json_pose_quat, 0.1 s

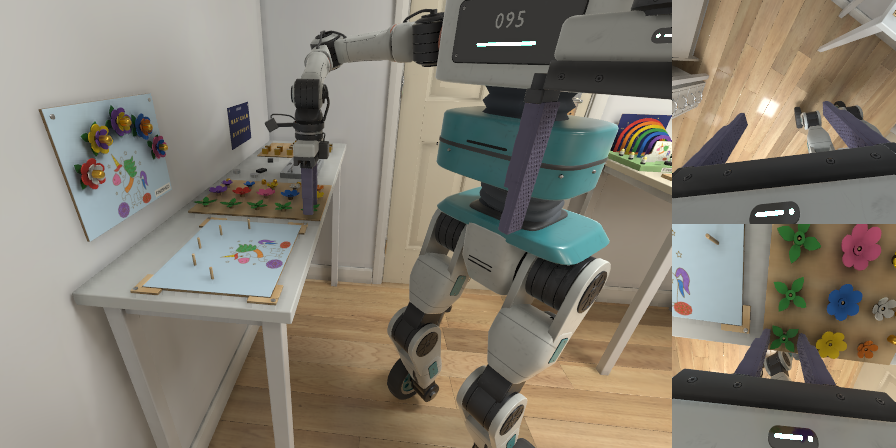R 332 -312 26, 0 0 -100, -62 -78 0, 46. L 386 275 217, 0 0 -100, 0 -100 0, 128. Base. Camera 686 353 352, -49 -75 -45, -84 54 2
{"right": {"position": [0.332, -0.312, 0.026], "rotation": [0.001, -0.944, 0.330, 0.000], "gripper": 0.046}, "left": {"position": [0.386, 0.275, 0.217], "rotation": [0.000, -1.000, -0.001, 0.000], "gripper": 0.128}, "base": [0.000, 0.000, 0.000]}

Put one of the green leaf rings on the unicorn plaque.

{"right": {"gripper": 0.037}}
